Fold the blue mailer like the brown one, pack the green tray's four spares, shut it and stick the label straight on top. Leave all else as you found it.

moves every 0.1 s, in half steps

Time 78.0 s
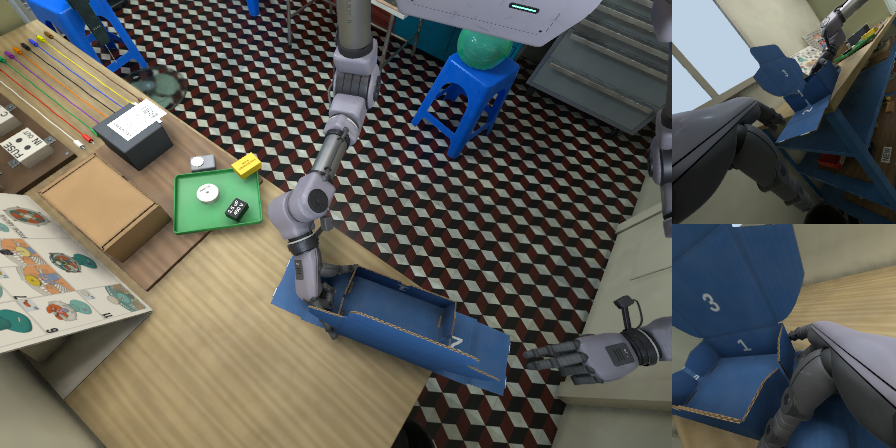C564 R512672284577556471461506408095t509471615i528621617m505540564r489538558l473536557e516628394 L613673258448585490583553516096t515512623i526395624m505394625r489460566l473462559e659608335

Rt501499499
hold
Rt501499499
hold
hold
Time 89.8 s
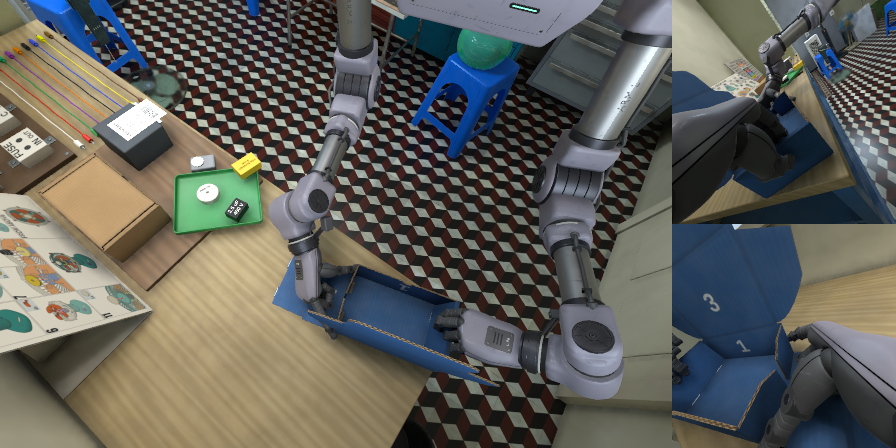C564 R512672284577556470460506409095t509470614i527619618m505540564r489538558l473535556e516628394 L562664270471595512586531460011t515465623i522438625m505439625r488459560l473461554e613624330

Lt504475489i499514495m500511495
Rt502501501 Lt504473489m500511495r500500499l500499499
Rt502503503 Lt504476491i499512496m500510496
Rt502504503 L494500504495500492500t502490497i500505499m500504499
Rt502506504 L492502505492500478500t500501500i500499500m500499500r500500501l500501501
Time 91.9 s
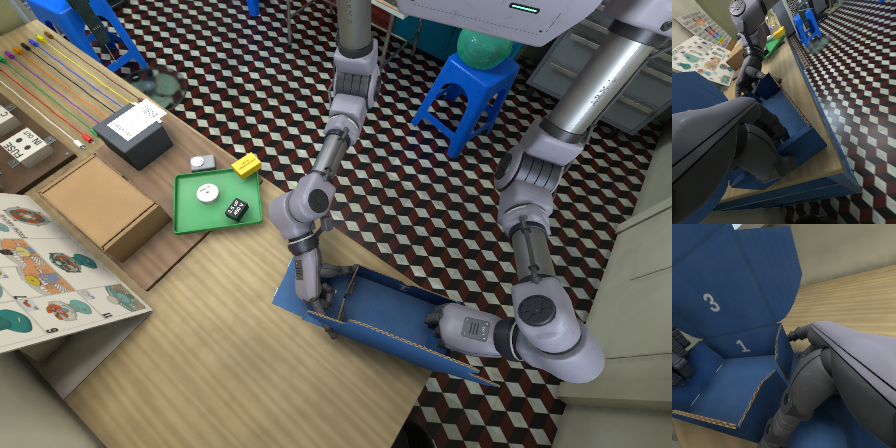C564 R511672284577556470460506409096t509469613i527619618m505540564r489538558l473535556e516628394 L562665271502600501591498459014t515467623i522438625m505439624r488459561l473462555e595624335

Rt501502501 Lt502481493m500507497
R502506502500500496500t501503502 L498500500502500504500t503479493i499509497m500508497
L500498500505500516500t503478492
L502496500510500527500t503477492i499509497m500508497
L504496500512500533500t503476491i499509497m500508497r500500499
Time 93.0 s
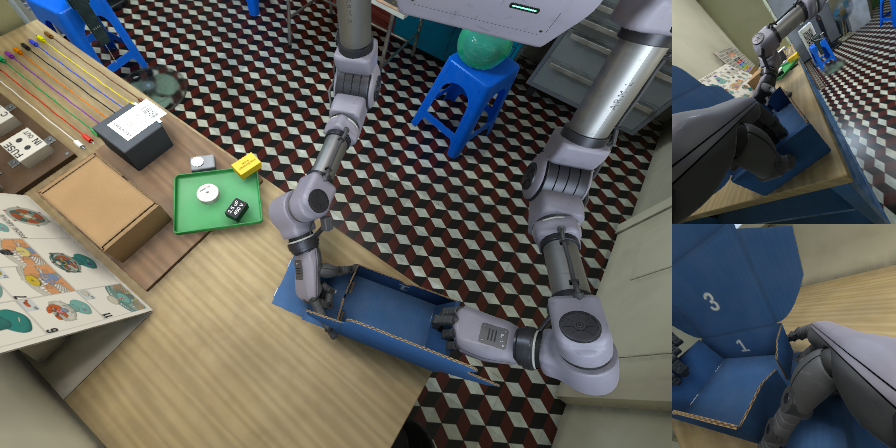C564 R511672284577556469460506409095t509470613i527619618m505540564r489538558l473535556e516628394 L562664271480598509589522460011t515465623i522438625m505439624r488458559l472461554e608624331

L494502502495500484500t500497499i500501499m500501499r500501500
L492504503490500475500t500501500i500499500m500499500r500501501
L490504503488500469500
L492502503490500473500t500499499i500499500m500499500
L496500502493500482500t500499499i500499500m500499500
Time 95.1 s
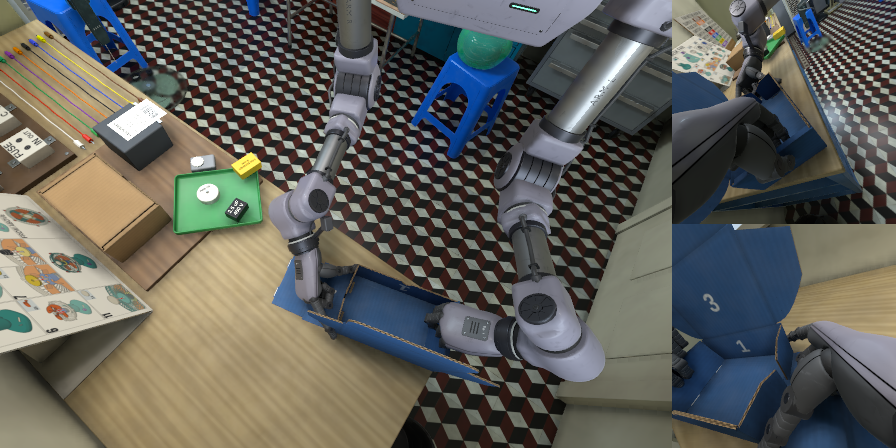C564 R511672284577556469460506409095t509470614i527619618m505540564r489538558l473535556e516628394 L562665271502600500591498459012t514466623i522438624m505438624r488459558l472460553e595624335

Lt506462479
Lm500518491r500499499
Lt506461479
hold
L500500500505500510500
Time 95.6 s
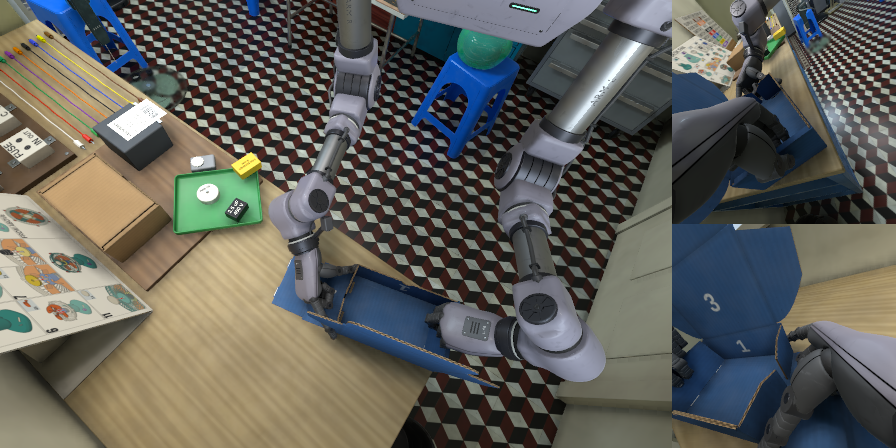C564 R511672284577556469459506409095t509470614i527619618m505540564r489538558l473535556e516628394 L562665271502600500591498459012t514465623i522439624m505439624r488457556l472460551e595624335

L502498500510500521500
L504498500512502531500
L502498500510502531500
L498498502508500524500
L494498502t506467481m500513493
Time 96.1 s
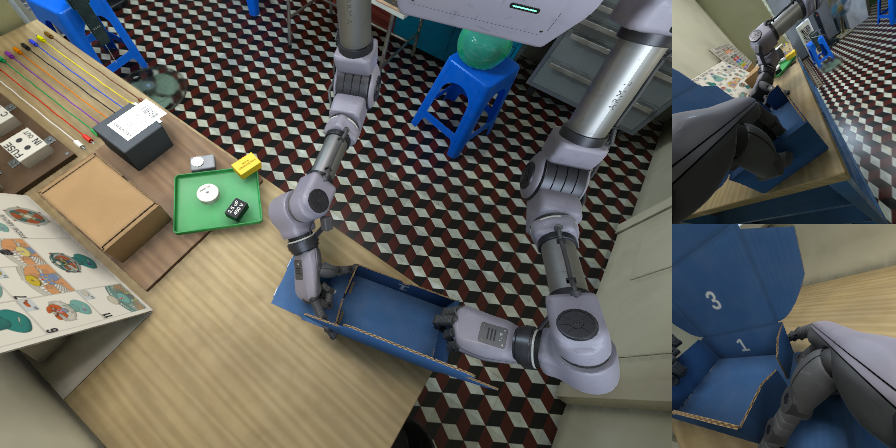C564 R511672284577556469459506409096t509470613i527620617m505540564r489538558l473535557e516628394 L563664271481598508589520459003t514460622i521442624m505443623r488457556l472460551e608624332

hold
hold
L492508503498500496500
L492514503495500490500t505474487i499512495m500511495l500500499
L492516503493500486500t504480491i499509497m500507497
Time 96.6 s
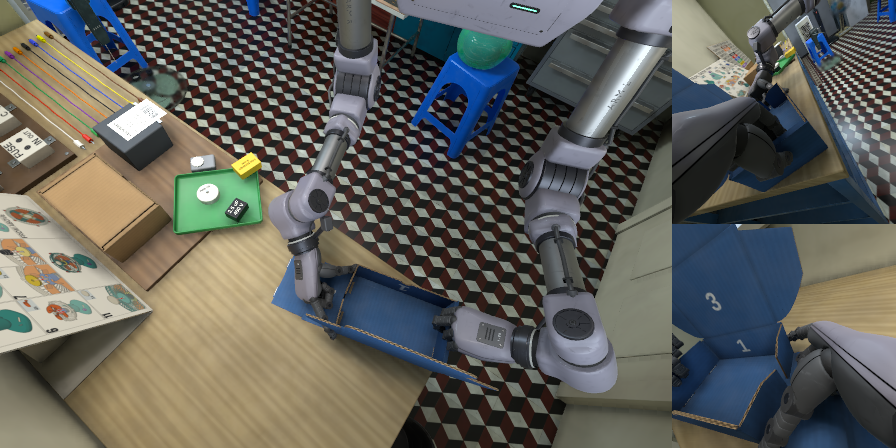C564 R511672284577556469459506409096t509470613i527620617m505540564r489538558l473535557e516628394 L563665270485599507590516459003t514460621i521441624m505442623r488457556l472460551e607624332

L492516503493500486500t503484493i500506497m500505497
L492522505495500484500t502487495i500505498m500504498
L494526504495500484500t502489496i500505498m500504498
L494524504493500484500t501490497i500504499m500503499
L496524504493500484500t501490497i500503500m500502500
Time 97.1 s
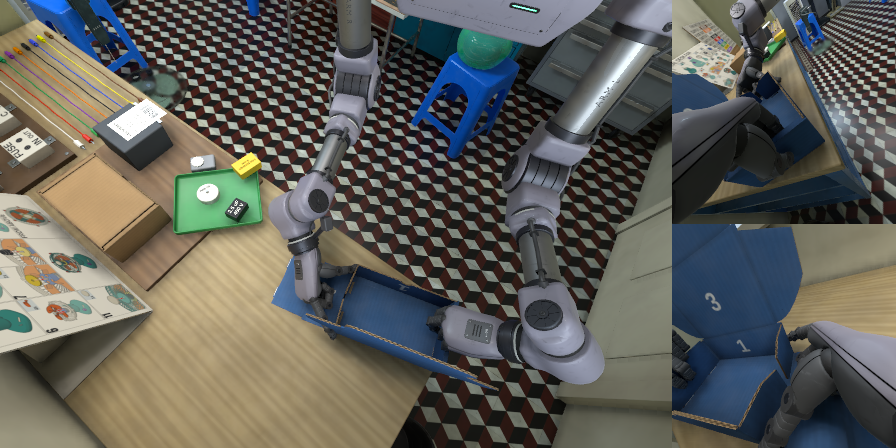C564 R511672284577556469459506409096t509470613i527620617m505540564r489538558l473535557e516628394 L562668270498600499591502459005t515462622i522441623m505442623r488457554l472460550e599625335

L498522504t501490497
L500520504502500494500t501490497i500502500
Lt501490497i500501499m500501499
Lt501491497
Lt501488496i500504499m500504499
R500502504 L500514504
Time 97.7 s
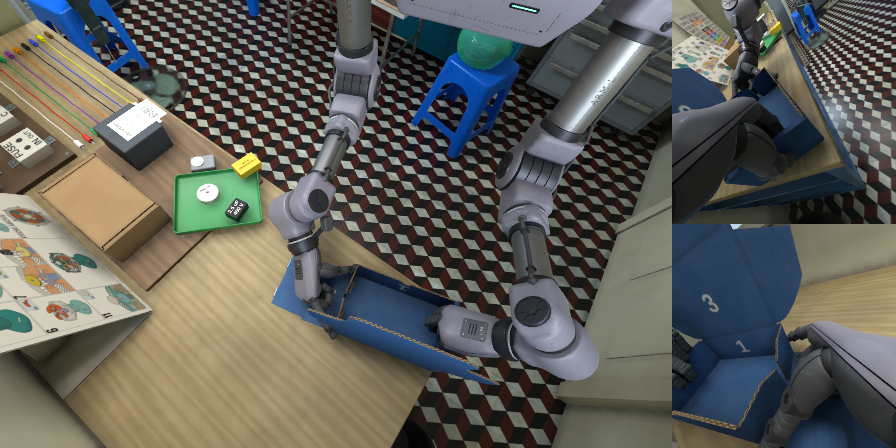C564 R511672284577556469459506409095t509470613i527619618m505540564r489538558l473535556e516628394 L562669270501600497591498458006t515462623i522441624m505442623r488457554l472460550e596625336

R487492509 L500510504
R471476518t501500500 L500506504502500500500m500503499
R458460529t501500500 L500502504
R461450539t500499499 L500500504t501489497
R475448542t500499500 Li500505498m500504498
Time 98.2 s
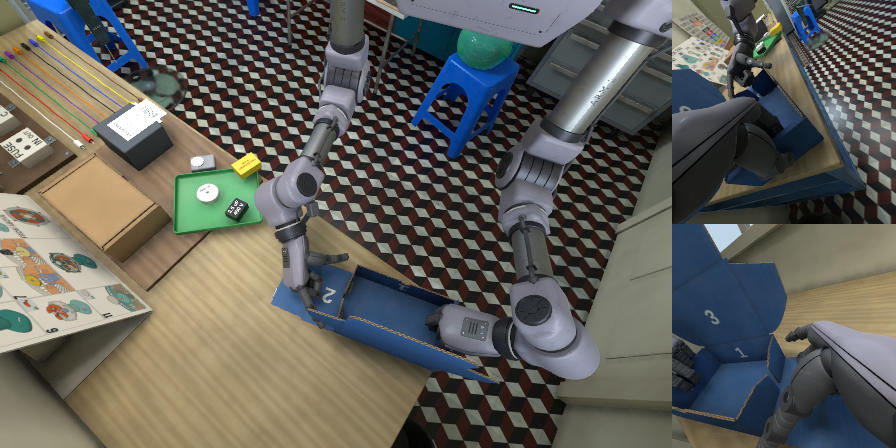C564 R504665289578555469459506409094t510470614i527619618m505540564r489538558l473536557e510628401 L562669270501600497591498458005t515462623i522441624m505442624r488457555l472460550e597625336

R492468527 L500500500500500500500
hold
hold
Lt502489496i499506498m500506498
hold
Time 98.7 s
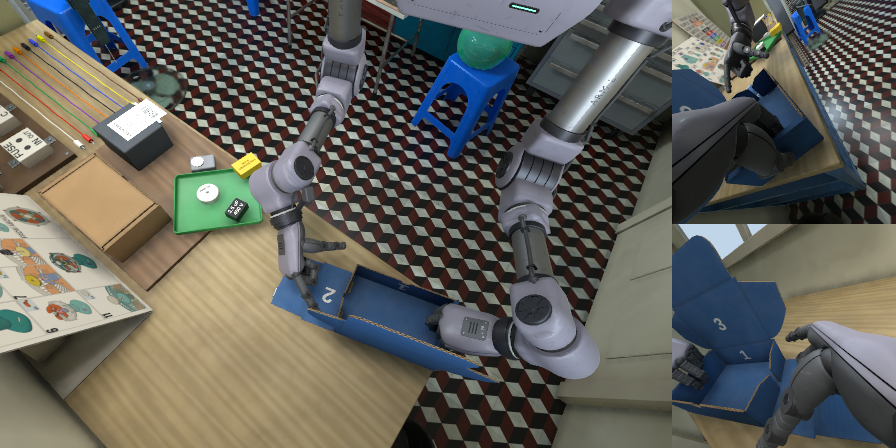C564 R503660293578554469460507409093t510472615i527619618m505540564r489538558l473536557e509628404 L562668270501600497591498458005t515461623i522441624m505442624r488457556l472460550e597625336

R498494506
R497482514500500502500 L500500498
R496464528 L500500496
R497446544
R497450540 L500500500
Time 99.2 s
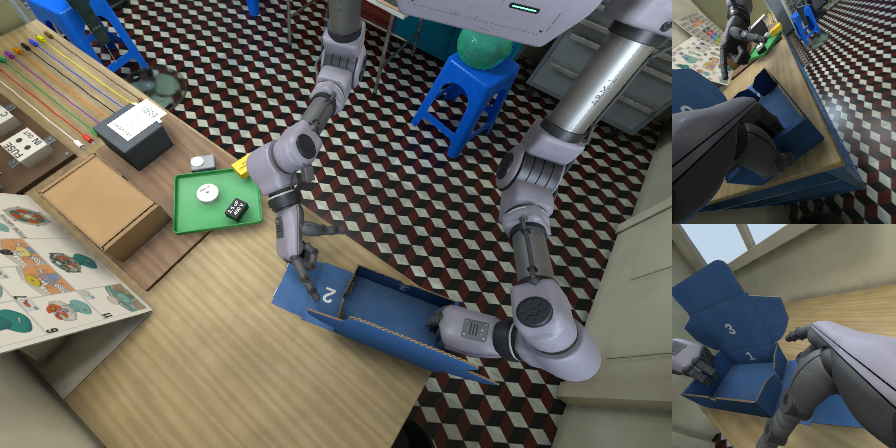C564 R503653298577555469459506409093t510472615i527619618m505540564r489538558l473536557e509627410 L562668270501600497591498458005t515461623i522441624m505442624r488457556l472460550e597625336

R500476522
hold
R500500498
hold
Rt500498499i500499501
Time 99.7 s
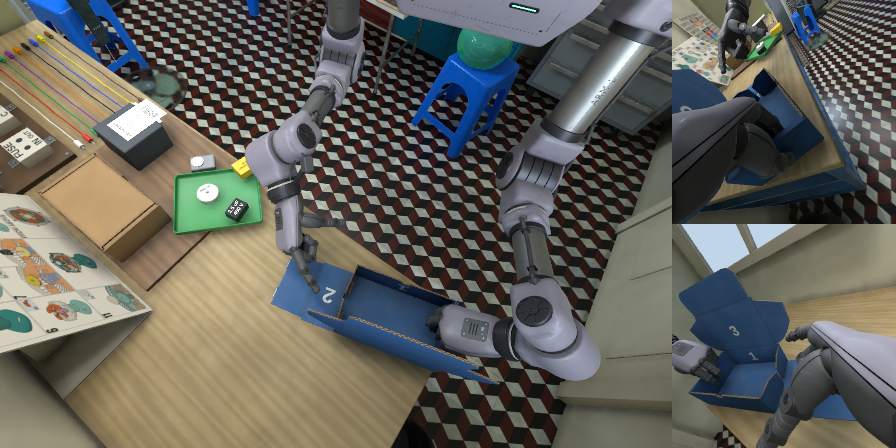C564 R502650301578555469460506409093t510472615i527619618m505540564r489538558l473536557e508626413 L562668270501600497591498458005t515461623i522441624m505442624r488457556l472460550e597625336

Rt501502501i500496502m500498512r500500501
Rt503508504i499491504m500510540r500501503
Rt504513507i499489505m500541557r500501504l500501501
Rt504514506i499491504m500565546r500501505l500501502
Rt502509504m500557521r500501504l500502502
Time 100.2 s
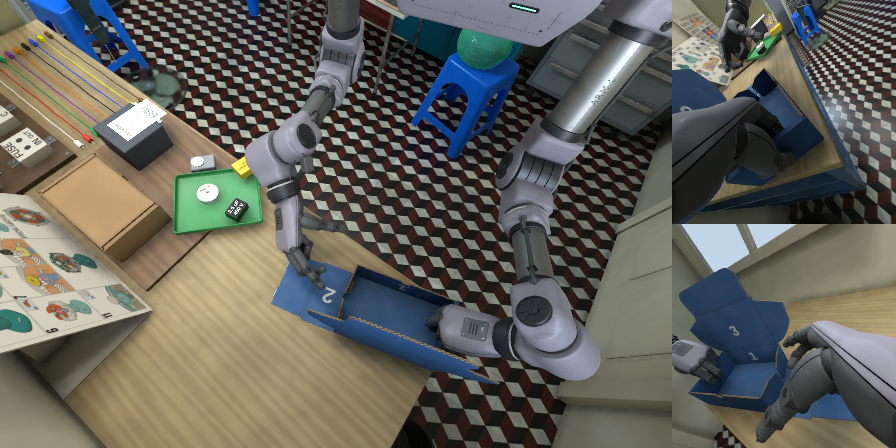C564 R502650301578555469460506409093t514483621i526608623m505574622r489539563l473536558e508626413 L562668270501600497591498458005t515461623i522441624m505442624r488457556l472460550e597625336

Rr500502504
Rm500511500r500501502
Rm500503500
R496498500498496506500 L487500493t502478490i499511496m500511494r500500501l500500501
R488490499493486517500 L469500480500504500500t504465480i498518492m500518490
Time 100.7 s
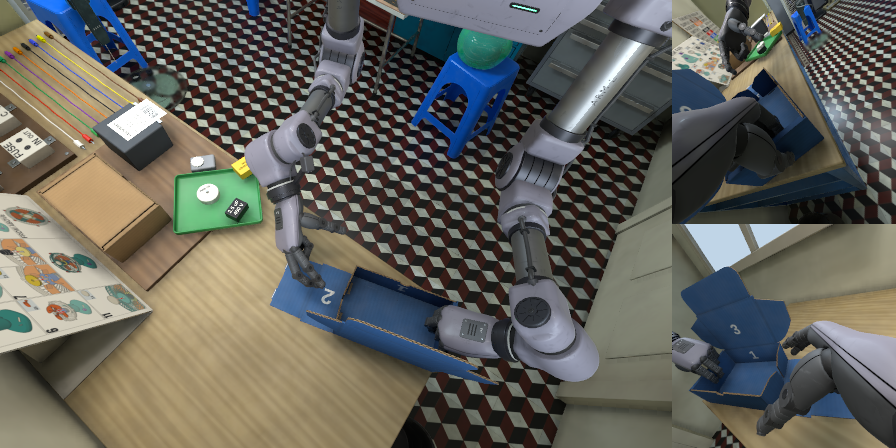C564 R502650301577557471461504408096t515488623i526606624m505606625r489540566l473538559e508626413 L561668269501600497591498458004t515461623i522441624m505443624r488457556l472460551e596624335

R480484497490480525500 L452500471500508500500t505462477i498520491m500519489
R476480496490478527500 L447498466500510500500
R478482500490478527500 L450500467500508500500r500500499
R480484499490478527500 L454500469500508500500
R480484499490478527500 L452500471500508500500
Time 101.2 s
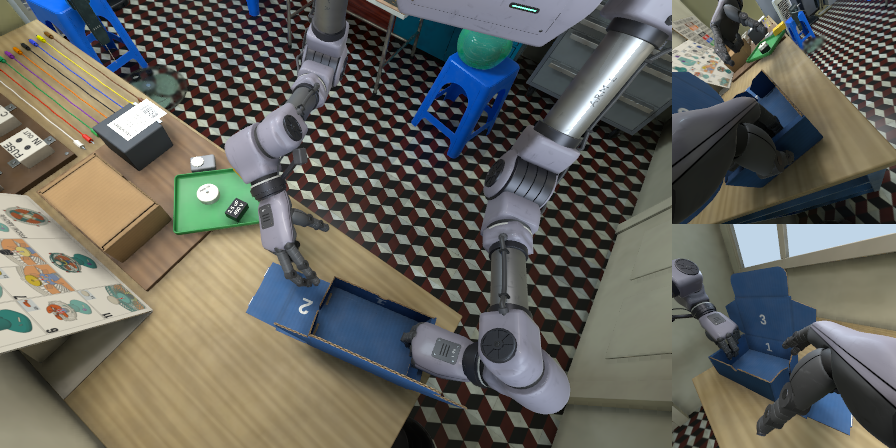C564 R496646301566573479481488402096t515488623i526606624m505606625r489540566l473538559e498627411 L548668261501600498587498451003t515460623i522441624m505443624r488457555l472460551e585618325

R480484497490478527500 L450498469500508500500
R480482497490478527500 L450498467500508500500
R480484499490478527500 L450500467498510500500
R480482499490478527500 L450500467498510500500
R480484499490478527500 L450500469500508500500
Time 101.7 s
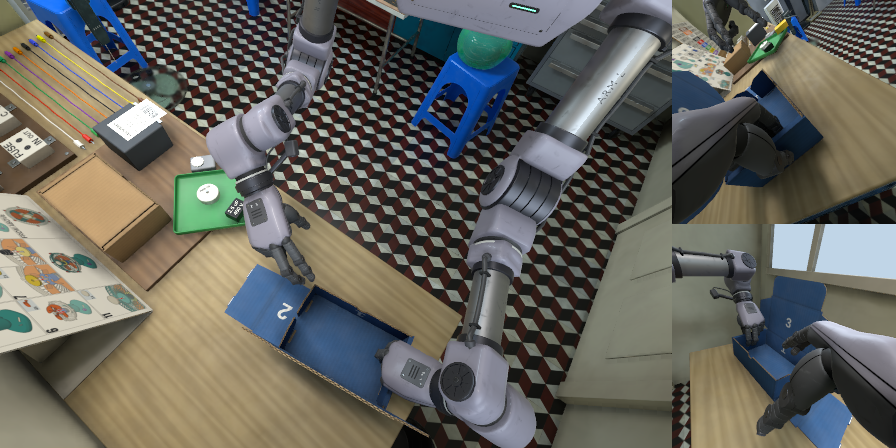C564 R490642301550585483505477403096t515488623i526606624m505606625r489540566l473538559e489627408 L535668253500600497583498444003t515460623i522441624m505443624r488457555l472460551e576608313

R480484499490478527500 L452498467500508500500
R480484499490478525500 L452500467500508500500
R482484501490478525500 L460500475500506500500
R480484499488480527500
R482486501490480527500
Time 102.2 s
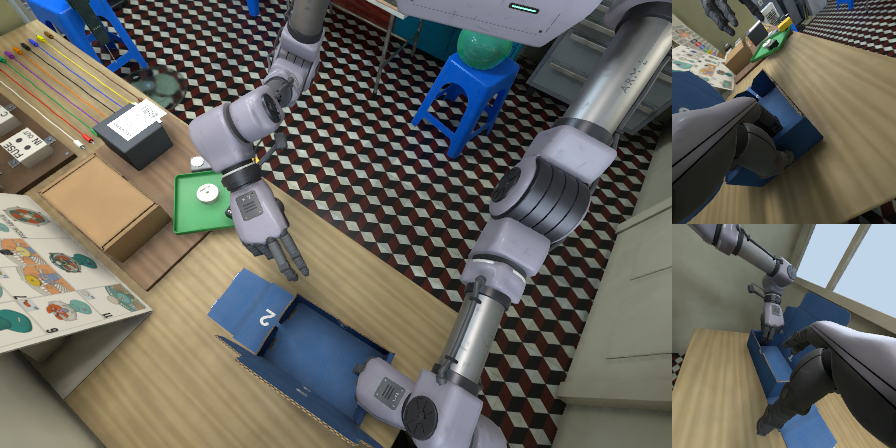C564 R484638301531593482530472409096t515488623i526606624m505606625r489540566l473538559e482625405 L526668247501600498580498440003t515460623i522441624m505443624r488457555l472460551e570592300

R482486503490478527500 L502502504
R482484499490478527500
R480484499490478527500
R486490501491484521500
R492496501497492510500
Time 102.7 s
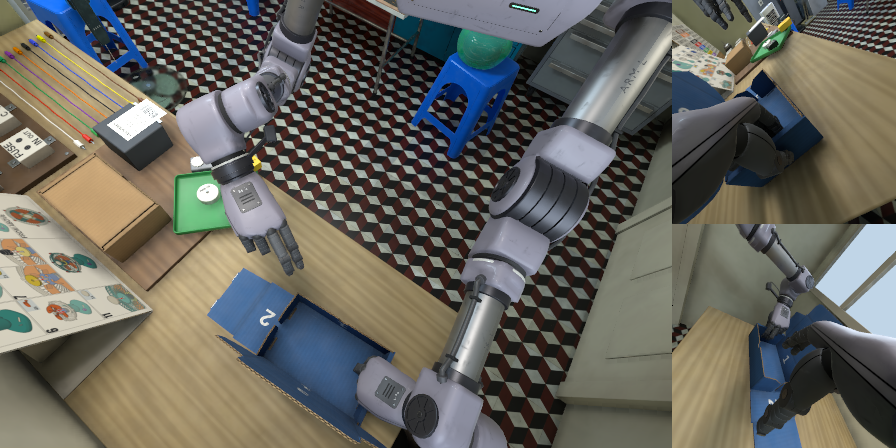C564 R479635301515597478550474417096t515488623i526606624m505606625r489540566l473538559e477624403 L526668247500600498580498440003t515460623i522441624m505443624r488457555l472460551e570592300

hold
hold
hold
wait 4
B499502498
B495510491
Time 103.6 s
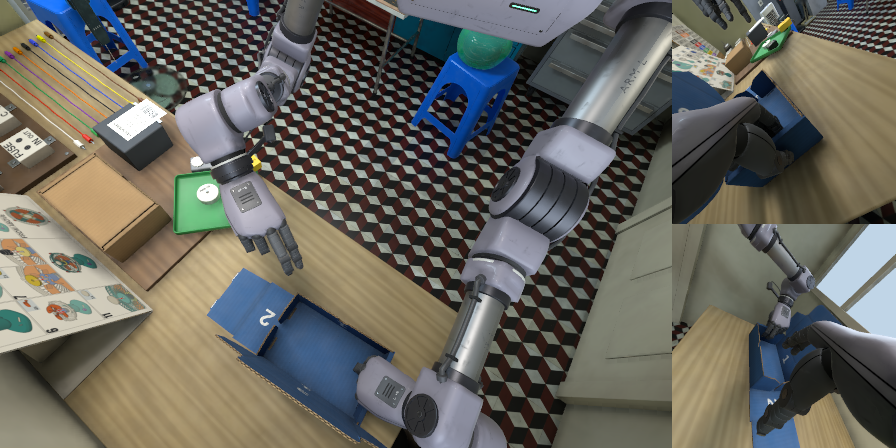C564 R479635301514597478551474418096t515488623i526606624m505606625r489540566l473538559e477624403 L526668247500600498580498440003t515460623i522441624m505443624r488457555l472460551e570592300

B490521481
B485533471
B481543462
B478550456
B475556450
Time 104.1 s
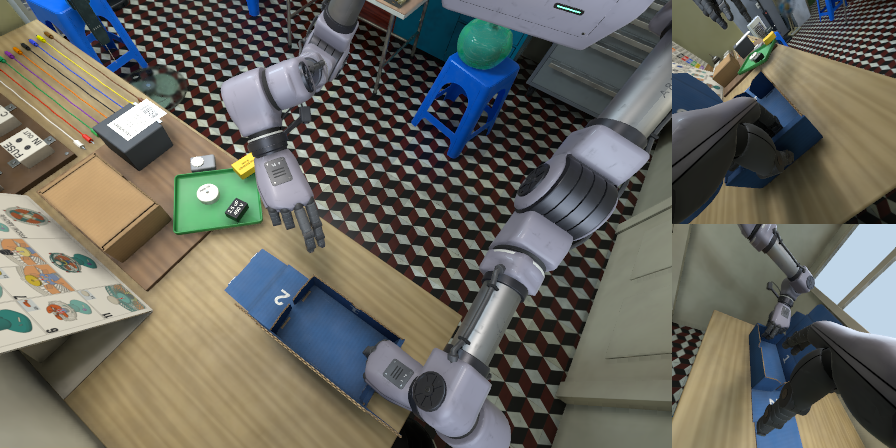C564 R491635314511597477540474412096t515488623i526606624m505606625r489540566l473538559e498624413 L530668254500600498572498430003t515460623i522441624m505443624r488457555l472460551e580592301

B473560446
B472562444
B473562445
R500500498 B475558449
B478553453
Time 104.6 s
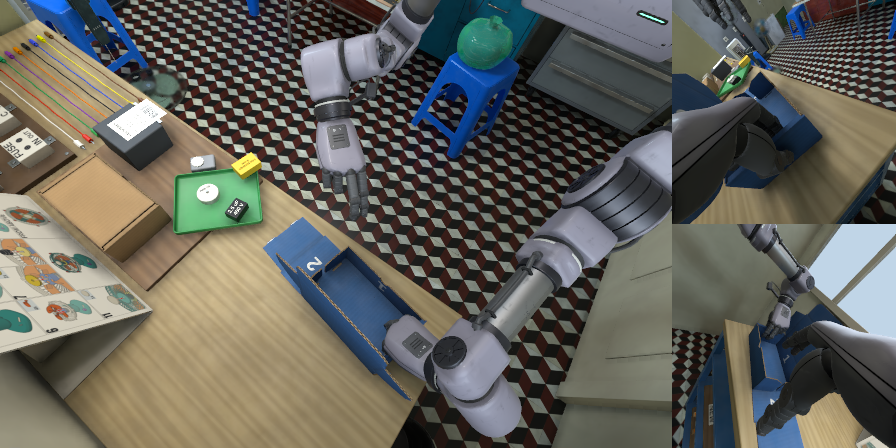C564 R511635329507597475524474406096t515488623i526606624m505606625r489540566l473538559e539624427 L540668264500600498558498419003t515460623i522441624m505443623r488457555l472460551e597592301

B480545459
B483536466
B487527475
B493516485
hold
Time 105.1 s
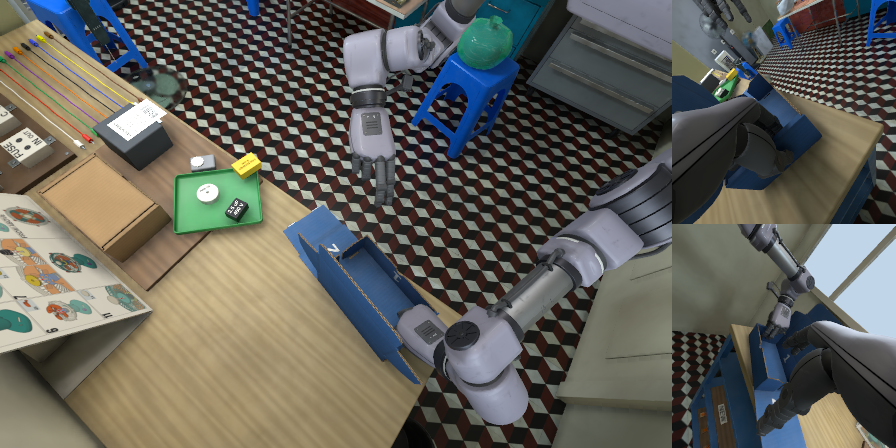C564 R525635336504597475513474404096t515488623i526606624m505606625r489540566l473538559e563624430 L546668268500600498548498413003t515460623i522441624m505443623r488457555l472460551e607592299

hold
hold
hold
hold
hold
hold
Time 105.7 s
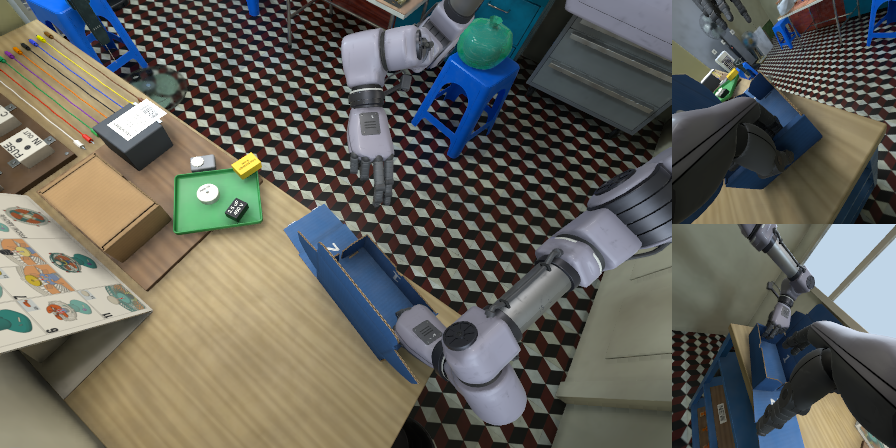C564 R524635336504597475513474404096t515488623i526606624m505606625r489540566l473538559e563624430 L545668268499600498548498413003t515460623i522441624m505443623r488457555l472460551e607592299

R481524519494500498500 L502500504500504500500
R463550539490498499500 L503500508500508500500
R450564556488498499500 L501504510496508498500
R450562554486498497500 L498508506494504496500
R451562550486500497500 L502510500492500495500
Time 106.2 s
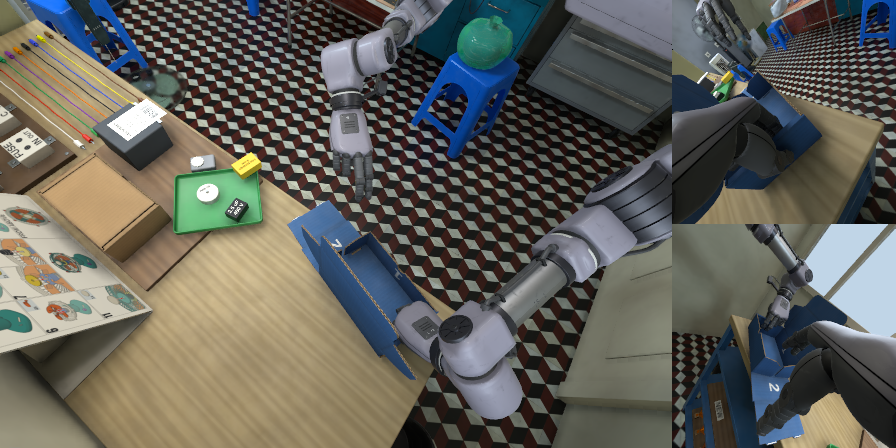C564 R516646345506594467515466407096t515488623i526606624m505606625r489540566l473538559e553613450 L545669269500600496545496411003t516460623i522441624m505443623r488457555l472460551e606593300

R451564550486500499500 L502514500491500493500t505464479i498521491l500500499
R453564551486498499500 L502518502491500493500
R453562549486498497500 L502520502492500495500
R453560547486498497500 L504520502494500496500t505463477m500517491
R453560549486498497500
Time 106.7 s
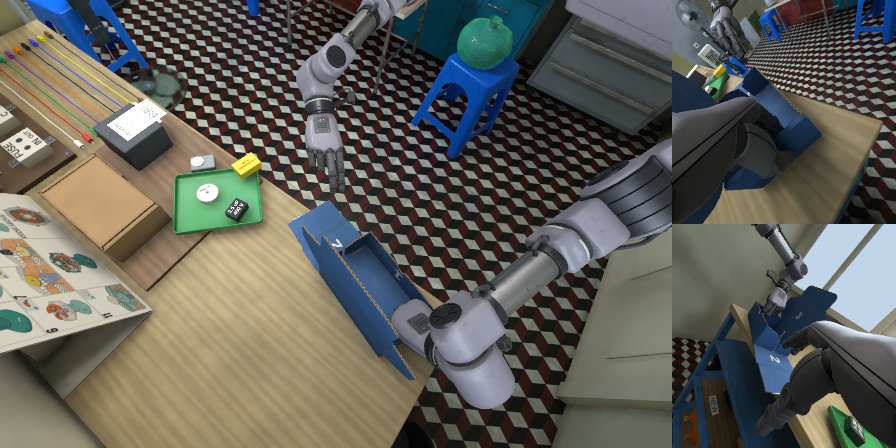C564 R503662357508589455515455412096t515488623i526606624m505606625r489540566l473538559e544604457 L544669269504599490544489411003t516461623i521442624m505444623r488457555l472460550e605592302

R451560550486498499500
R455556547488498499500
R474534528492500499500 L506518500
R491514511
hold
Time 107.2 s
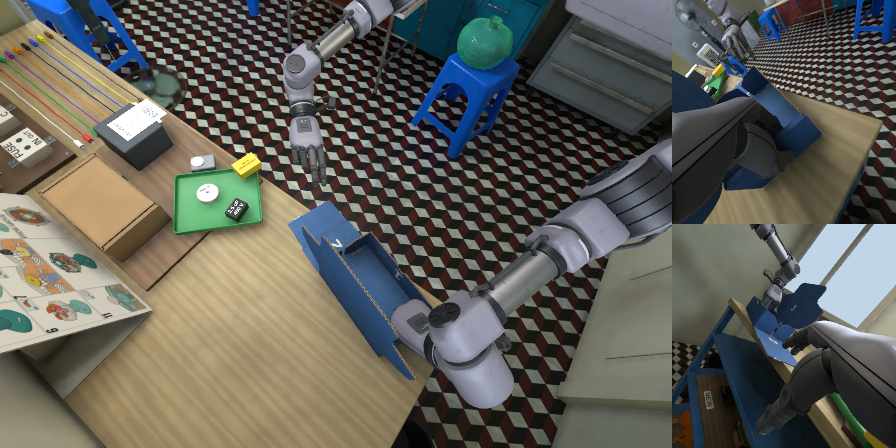C564 R495673366509584447514446417096t515488623i526606624m505606625r489540566l473538559e540606452 L544669269504599489544489411003t516461623i521442624m505444623r488457555l472460550e605592302

hold
R500530494494500498500t500502500i499494501m500498500
R499562488484498497500t500505501i499491501m500495500
R503574484480498495500t500508501i499489501m500492500
R501568486482500497500t500510501i499490500m500490500
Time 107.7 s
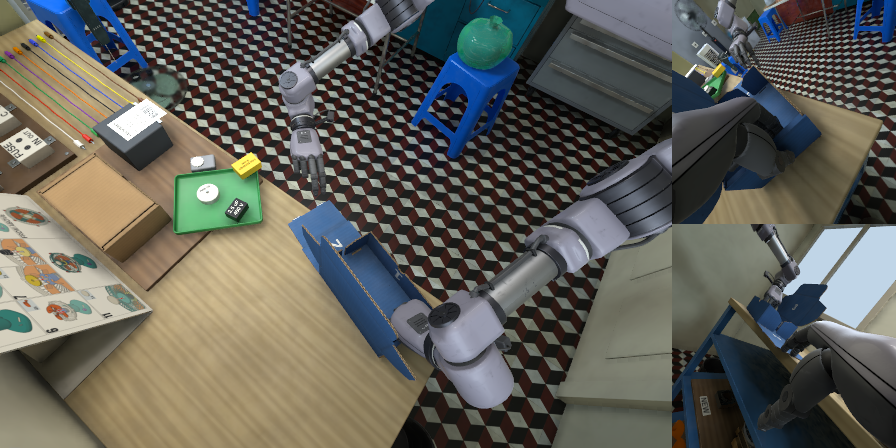C564 R495683364511579440514439422091t515493624i525596625m505601625r489540566l473538559e540612440 L544669269504599489544489411003t516461623i521442624m505444623r488457555l472460550e605592302

R509552479486500497500t500511501i499490500m500489500
R520528467492500499500t500511500i499489500m500489500
R520498467498498500500t500511500i499489500m500489500
R518470471500496500500t500511500i500495500m500489500
R510448473502496500500t500510500i500495500m500490500
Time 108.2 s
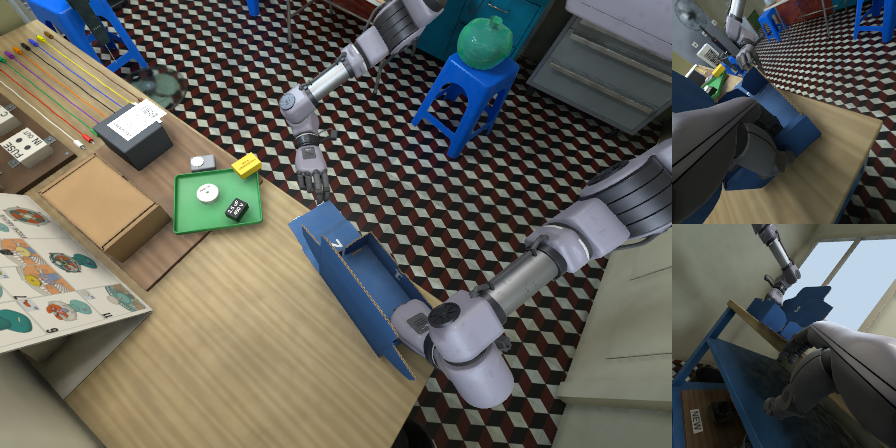C564 R498688356512574434514433427061t515508624i524581625m505585625r489540566l473538559e540615430 L544669269504599489544489411003t516461623i521442624m505444623r488457555l472460550e605592302

R510438471500494500500t500504500i500496500m500497500
R511438463500492500500t500503500m500500501
R511440459500490500500i500499500m500499500
R513444453502488500500t500511499i500495500m500495499r500500498l500500499
R515450451502486500500t500501500i500501500m500501500r500501500l500499500
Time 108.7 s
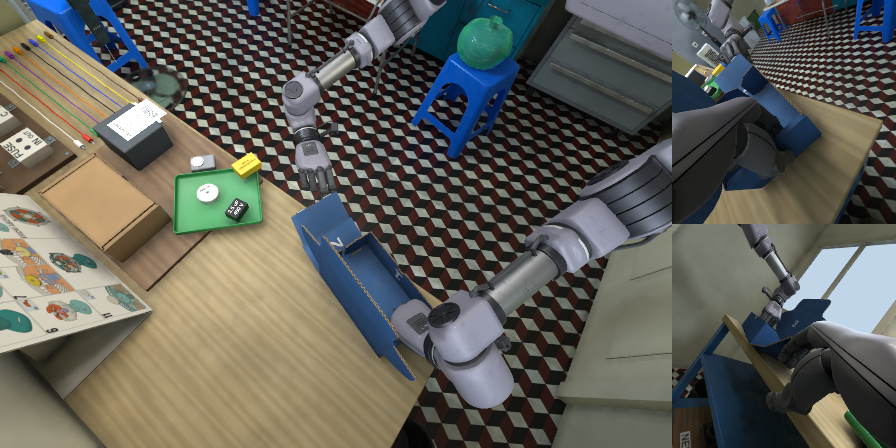C564 R501671347518575436520433428044t515517624i523577625m505575625r489540566l473538559e542614436 L544669269504599489544489411003t516461623i521442624m505444623r488457555l472460550e605592302

R518454447502486500500i500501500r500500501
R518458445502486500500t500496500m500505501r500500501l500500501
R520460440502484500500
R518464441500482502500m500502500
R520468440502482502500
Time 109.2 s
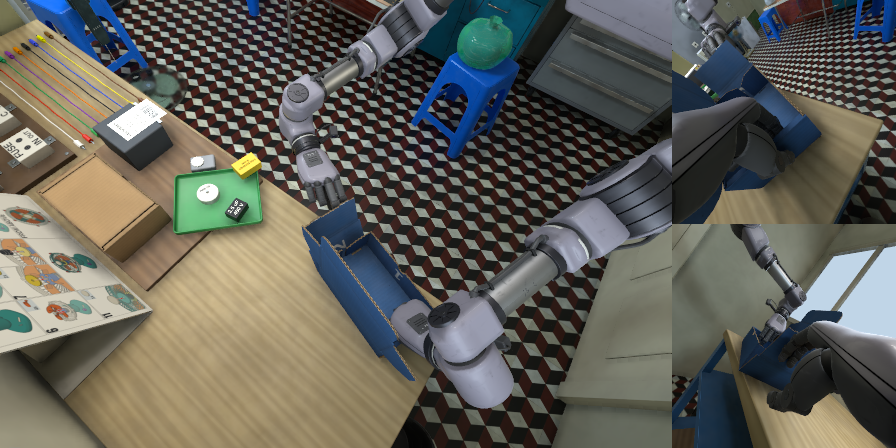C564 R506660332526575440530434431046t515516624i523577625m505577625r489540566l473538560e542617426 L544669269504599489544489411003t516461623i521442624m505444623r488457555l472460550e605592302

R520474440502482500500
R522482440502482500500
R524492440502482502500
R524500444504486502500
R523506452504488504500
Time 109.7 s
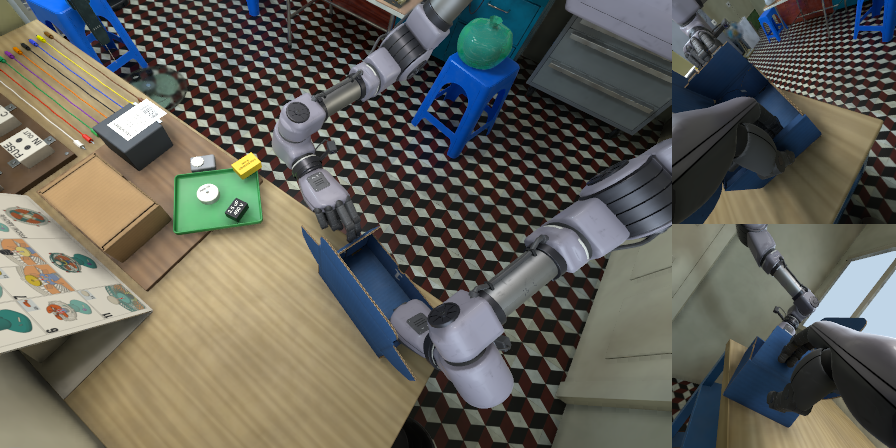C564 R511656318534577445541436435046t515516624i523576625m505578625r489540566l473538560e542618409 L544669269504599489544489411003t516461623i521442624m505444623r488457555l472460550e605592302

R523512458508492505500m500499500
R522516464515494509500
R518514477521496515500i500504500
R513512487527498520500i500501500m500501501
R509510489532500522500
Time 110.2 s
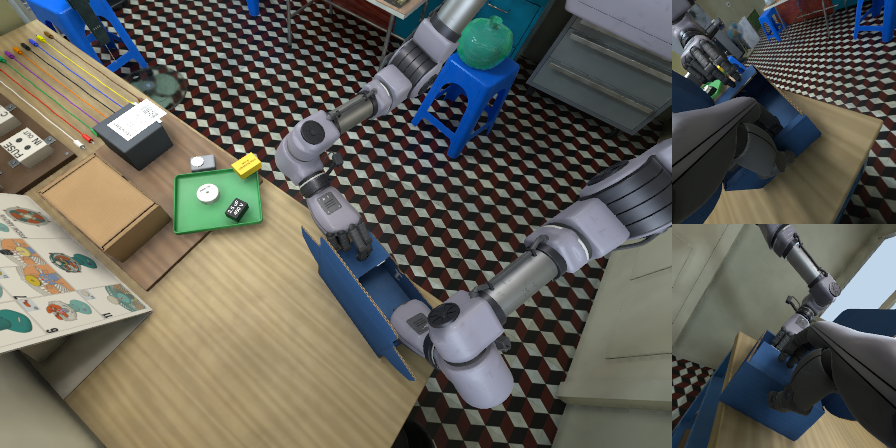C564 R516659310529587460551451429046t515516624i523578625m505577625r489540566l473538560e547620397 L544669269504599489544489411003t516461623i521442624m505444623r488457555l472460550e605592302

R509508489532500522500
R509510491532500524500
R508514493530498524500m500501500
R507514491532496524500
R507514491532494522500
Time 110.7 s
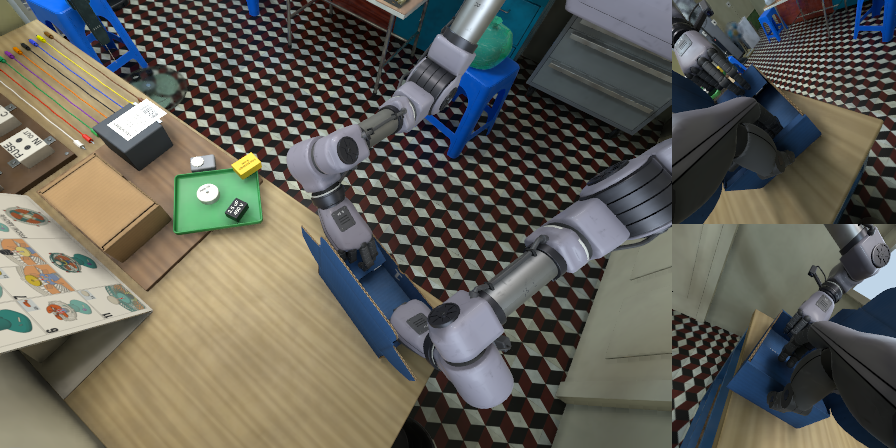C564 R517662308510599486558483421047t515516624i523578625m505578625r489540566l473538560e556620385 L544669269504599489544489411003t516461623i521442624m505444623r488457555l472460550e605592302

R508510495521496515500
R504506500511498507500m500500501
hold
Rt500502500
Rm500499500
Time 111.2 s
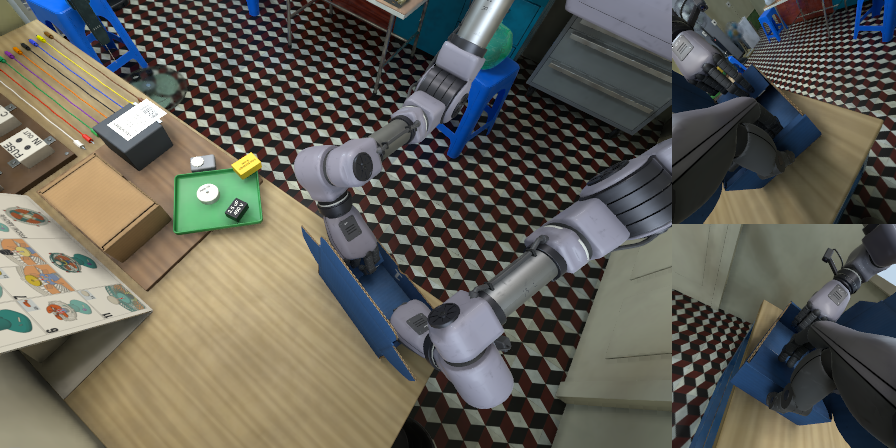C564 R517663308503600496561495421047t515516624i523578625m505578626r489540566l473538560e559619380 L544669269504599489544489411003t516461623i521442624m505444623r488457555l472460550e605592302

Rt500500501i500499500
R500504504i500495500
R497506508502498502500
R497506510i500495500
R497504508502498502500t500509499i500497500m500496499r500500499l500500499
R497504508502498502500t500509498m500496499r500500498l500500498
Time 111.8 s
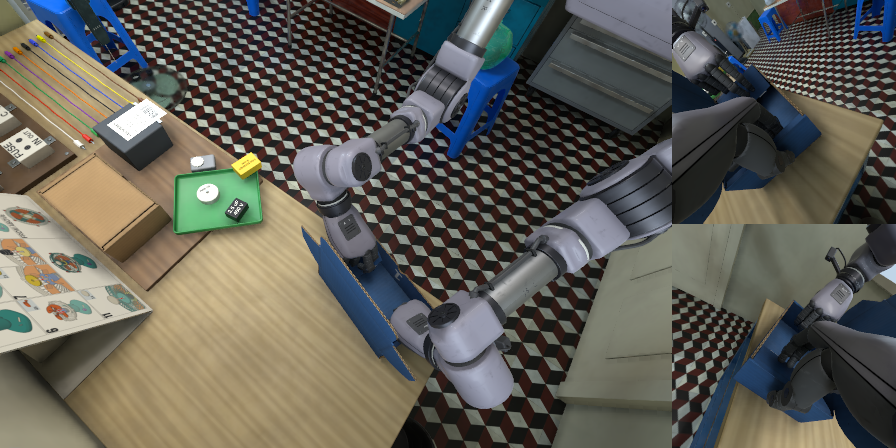C564 R517664309502600497562496421042t515519625i523576626m505577625r489540565l473538559e558619380 L544669269504599489544489411003t516461623i521442624m505444623r488457555l472460550e605592302

R497506508504498502500t500509498i500495499m500495499l500500498
R497506508t500505499i500494499m500495499r500500498l500500498
R496504506502500502500m500495499
R494502506502500504500
R495502508502498504500t500503500i500496500m500496500
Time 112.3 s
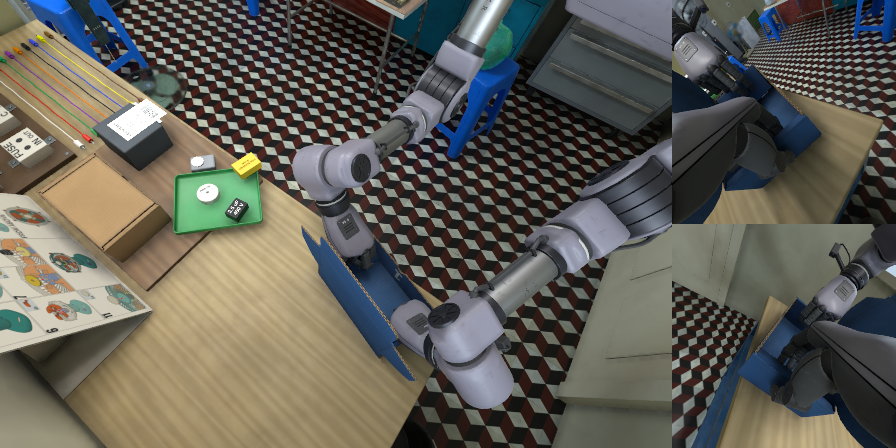C564 R516665310501600499562499422032t515526623i523573625m505573625r489540563l473538557e558619380 L544669269504599489544489411003t516461623i521442624m505444623r488457555l472460550e605592302

R497502508502498502500i500496500
R497502508502498502500i500495500
Rt500502499i500494499m500496499
Rt500503499m500496499
Rt500502500i500494499m500496499
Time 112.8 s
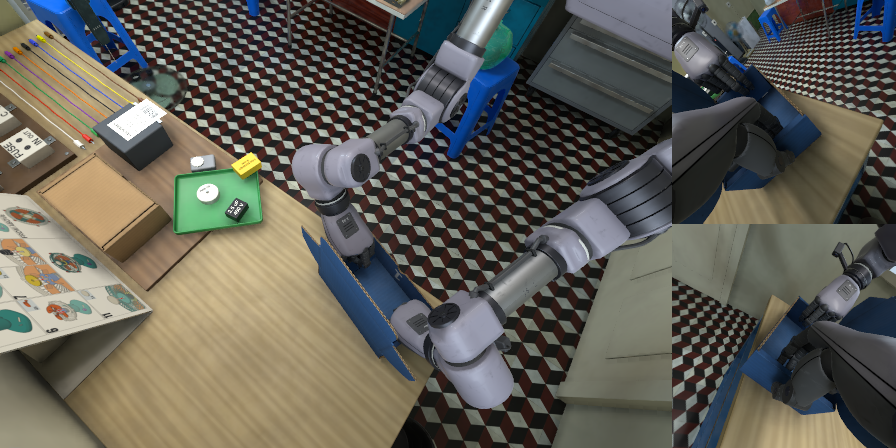C564 R515665311500600500563500423026t515530623i523571625m505570625r489540563l473538557e558619380 L544669269504599489544489411003t516461623i521442624m505444623r488457555l472460550e604592302

R500500502 L500500502500500500500
hold
Rt500501500i500495499m500497500
Rt500502500
hold
